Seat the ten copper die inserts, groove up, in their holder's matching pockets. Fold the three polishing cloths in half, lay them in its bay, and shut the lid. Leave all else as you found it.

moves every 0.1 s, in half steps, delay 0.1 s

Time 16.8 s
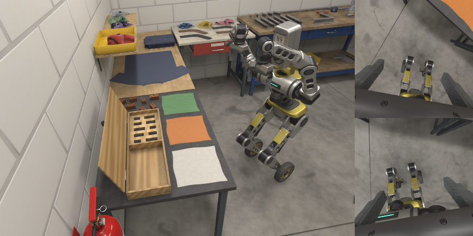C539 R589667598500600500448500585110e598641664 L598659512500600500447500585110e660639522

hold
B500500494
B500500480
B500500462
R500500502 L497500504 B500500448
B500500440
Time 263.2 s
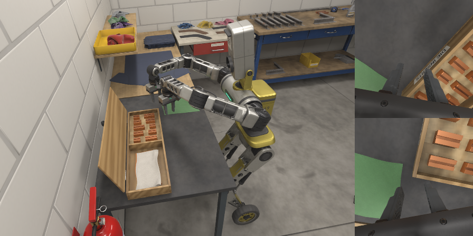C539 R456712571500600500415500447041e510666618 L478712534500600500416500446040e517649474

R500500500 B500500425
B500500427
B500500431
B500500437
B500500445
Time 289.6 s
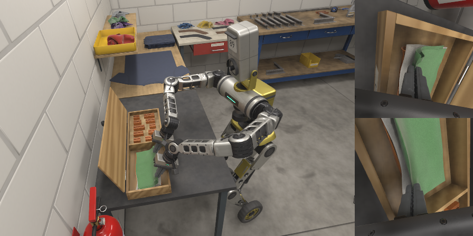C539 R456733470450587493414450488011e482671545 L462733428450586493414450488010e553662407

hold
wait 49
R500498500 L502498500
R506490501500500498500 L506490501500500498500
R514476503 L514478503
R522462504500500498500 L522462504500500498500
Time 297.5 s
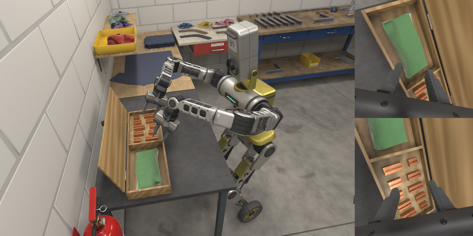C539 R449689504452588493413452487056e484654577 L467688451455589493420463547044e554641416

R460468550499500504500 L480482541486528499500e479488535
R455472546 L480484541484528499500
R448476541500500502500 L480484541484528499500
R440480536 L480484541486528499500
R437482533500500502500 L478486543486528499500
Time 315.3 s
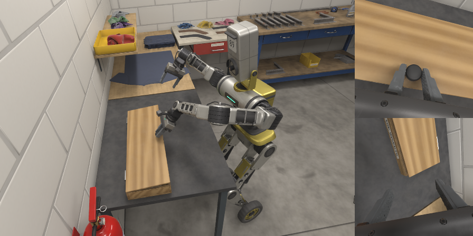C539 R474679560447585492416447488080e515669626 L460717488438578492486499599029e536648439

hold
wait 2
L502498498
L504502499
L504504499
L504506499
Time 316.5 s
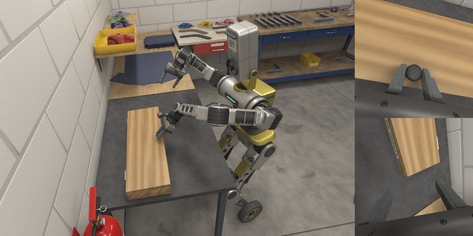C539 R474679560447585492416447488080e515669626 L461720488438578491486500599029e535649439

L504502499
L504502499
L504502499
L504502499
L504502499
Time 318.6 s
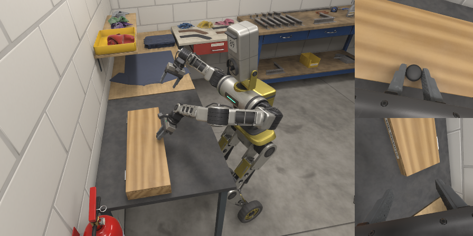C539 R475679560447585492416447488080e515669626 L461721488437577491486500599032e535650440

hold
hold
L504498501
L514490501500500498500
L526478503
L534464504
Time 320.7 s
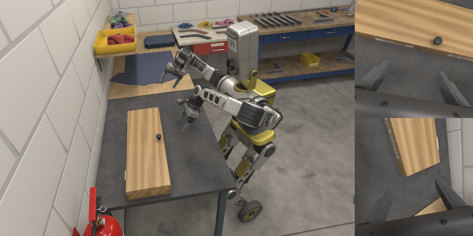C539 R475679560447585492416447488080e515669626 L496690473454589493485500599089e561631417

hold
hold
hold
hold
hold
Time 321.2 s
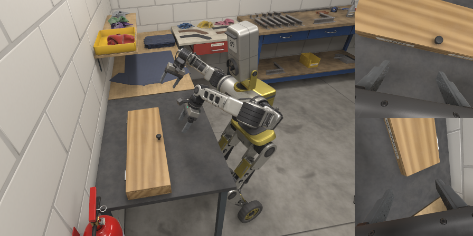C539 R475679560447585492416447488080e515669626 L496690473454589493485500599089e561631417

hold
hold
hold
hold
hold
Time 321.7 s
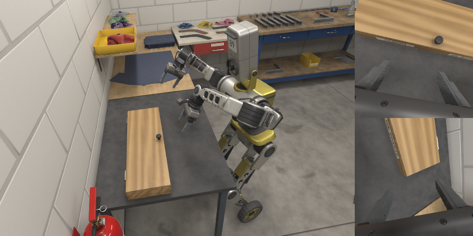C539 R475679560447585492416447488080e515669626 L496690473454589493485500599089e561631417

done
